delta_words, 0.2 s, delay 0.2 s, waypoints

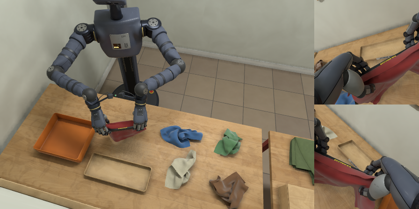R -288 1018 490, 22 98 2, 12 0 -99, 37, tips 15 23 125, 21 75 126, 4 75 126, -13 67 121, -28 69 109. L -137 1018 507, -22 98 -2, -11 0 99, 37, tips 15 -18 124, 21 -70 126, 4 -70 125, -13 -70 121, -28 -65 109. Base. Camera 1219, -1 85 53, 100 1 0

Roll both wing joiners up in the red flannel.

R right 0 close 14t502522494i500487498m500492498r500500500l500500500 L up 1 cw 1 close 14t502477494i499513497m500507498r500502500l500499500
